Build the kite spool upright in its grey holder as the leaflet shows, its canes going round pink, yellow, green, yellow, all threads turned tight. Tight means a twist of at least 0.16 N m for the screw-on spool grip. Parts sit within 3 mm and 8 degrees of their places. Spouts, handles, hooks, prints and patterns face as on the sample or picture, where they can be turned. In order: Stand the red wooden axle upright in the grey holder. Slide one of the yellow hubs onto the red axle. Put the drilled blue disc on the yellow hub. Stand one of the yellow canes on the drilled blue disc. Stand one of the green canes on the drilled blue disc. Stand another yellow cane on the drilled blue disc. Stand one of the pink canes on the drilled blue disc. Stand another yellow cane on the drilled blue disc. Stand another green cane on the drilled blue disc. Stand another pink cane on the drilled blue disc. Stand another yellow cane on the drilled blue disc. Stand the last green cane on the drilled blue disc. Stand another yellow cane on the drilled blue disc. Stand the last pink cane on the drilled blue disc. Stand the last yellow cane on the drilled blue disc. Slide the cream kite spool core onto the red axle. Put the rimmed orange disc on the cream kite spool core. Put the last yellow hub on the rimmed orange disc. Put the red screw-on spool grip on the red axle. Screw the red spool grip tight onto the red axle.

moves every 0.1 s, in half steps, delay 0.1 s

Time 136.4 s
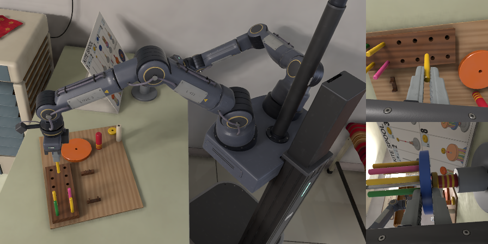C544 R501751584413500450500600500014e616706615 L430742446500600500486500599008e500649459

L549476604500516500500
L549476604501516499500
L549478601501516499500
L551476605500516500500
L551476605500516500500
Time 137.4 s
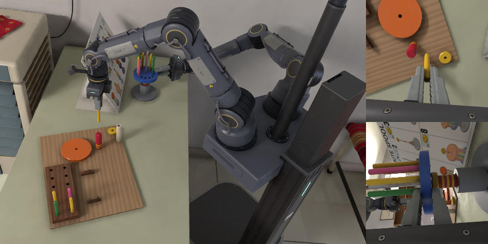C544 R501751584413500450500600500014e616706615 L454731498500600501514499599008e516630474

L552478607500516500500
L551476605500516500500
L552476604500516500500
L551478603501516499500e505502532
L549478604501516499500
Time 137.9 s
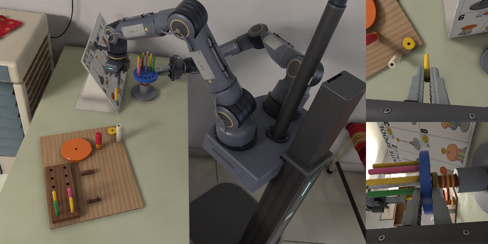C544 R501751584413500450500600500014e616706615 L467726525500600500528500596008e520627482

L546478601501516501500
L549478604501516501500
L548480600500516500500
L548486597500514500500
L544498590500510500500
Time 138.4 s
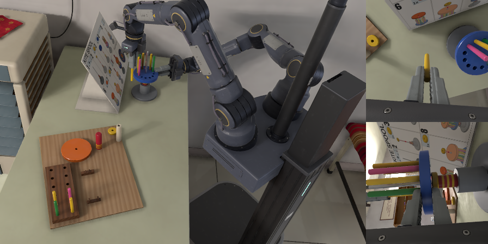C544 R501751584413500450500600500014e616706616 L479721552500600500542500591008e522629493

L536512577500506500500
L532522565
L526524551
L516516530503500500500
hold
